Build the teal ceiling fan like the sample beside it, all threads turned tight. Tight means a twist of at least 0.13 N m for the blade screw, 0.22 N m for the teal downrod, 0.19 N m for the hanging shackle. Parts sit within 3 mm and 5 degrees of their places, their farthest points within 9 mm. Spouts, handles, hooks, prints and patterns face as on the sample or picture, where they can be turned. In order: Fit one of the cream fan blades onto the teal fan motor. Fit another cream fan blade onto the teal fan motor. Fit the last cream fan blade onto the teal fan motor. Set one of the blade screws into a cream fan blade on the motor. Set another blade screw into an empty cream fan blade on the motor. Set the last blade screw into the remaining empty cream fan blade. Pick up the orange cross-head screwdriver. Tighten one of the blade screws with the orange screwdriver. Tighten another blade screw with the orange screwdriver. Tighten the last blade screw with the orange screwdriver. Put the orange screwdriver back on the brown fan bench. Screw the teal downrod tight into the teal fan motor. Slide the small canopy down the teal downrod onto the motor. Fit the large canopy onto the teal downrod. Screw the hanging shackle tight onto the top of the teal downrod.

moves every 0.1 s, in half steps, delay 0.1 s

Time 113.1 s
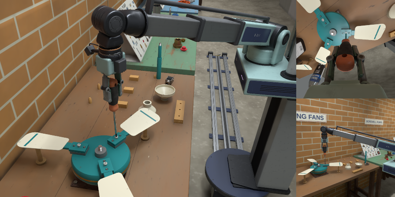C533 R475613426500600500566500575035e494562441

R502502502500638500500
R502504502500640500500
R504504502500640500500
R504502502500640498500
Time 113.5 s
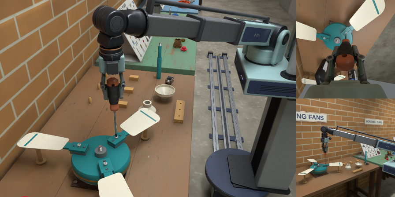C533 R475613427500600500600500507035e494562442

R504502501500642498500
R504502501500642498500
R504502499500640500500
R504504499500640500500
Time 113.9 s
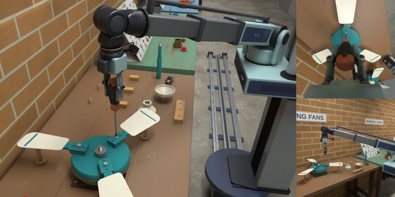C533 R476613427500600500573500431035e495562442

R504504499500640500500
R502502498498640500500
R502502496498640500500
R501502496500642498500
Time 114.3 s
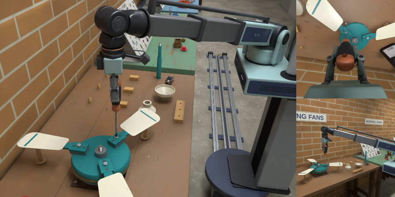C533 R476613427499600500499500400035e496562442

R501502496500642498500
R499502496500642500500
R501502496500640500500
R499502496500640500500
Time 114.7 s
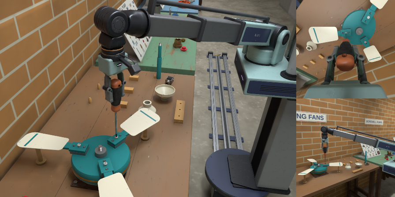C533 R476613426500600500425500434035e495562441

R499502496500640500500
R496502498498640500500
R496502498498636500500
R496502499500614500500
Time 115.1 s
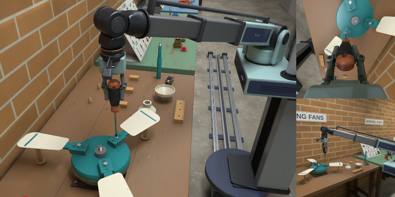C533 R476613425500600500400500510035e495562440

R498502498500584500500
R498502500500548500500
R500502500
hold
